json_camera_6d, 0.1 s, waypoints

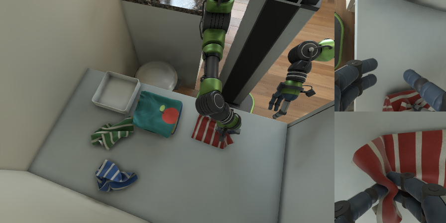R 257 87 768, 22 43 88, -91 -24 35, 0, tips 0 -10 144, 12 4 146, -12 3 146. L 449 -1 736, -8 71 70, -28 65 -70, 34, tips 0 26 145, 12 -25 147, -12 -25 147. Base. Camera 831, -5 -37 -93
{"right": {"position": [0.257, 0.087, 0.768], "rotation": [-0.362, 0.870, -0.335, -0.906, -0.244, 0.345], "gripper": 0.000, "thumb": [0.000, -0.010, 0.144], "index": [0.012, 0.004, 0.146], "middle": [-0.012, 0.003, 0.146]}, "left": {"position": [0.449, -0.001, 0.736], "rotation": [0.958, 0.247, -0.148, -0.277, 0.655, -0.703], "gripper": 0.034, "thumb": [0.000, 0.026, 0.145], "index": [0.012, -0.025, 0.147], "middle": [-0.012, -0.025, 0.147]}, "base": [0.000, 0.000, 0.000]}

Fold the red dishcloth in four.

{"right": {"position": [0.236, 0.082, 0.777], "rotation": [-0.362, 0.871, -0.333, -0.879, -0.199, 0.434], "gripper": 0.000, "thumb": [0.000, 0.019, 0.127], "index": [0.012, -0.020, 0.133], "middle": [-0.012, -0.018, 0.133]}, "left": {"position": [0.449, -0.002, 0.737], "rotation": [0.958, 0.247, -0.148, -0.277, 0.655, -0.703], "gripper": 0.034, "thumb": [0.000, 0.026, 0.145], "index": [0.012, -0.025, 0.147], "middle": [-0.012, -0.025, 0.147]}, "base": [0.000, 0.000, 0.000]}
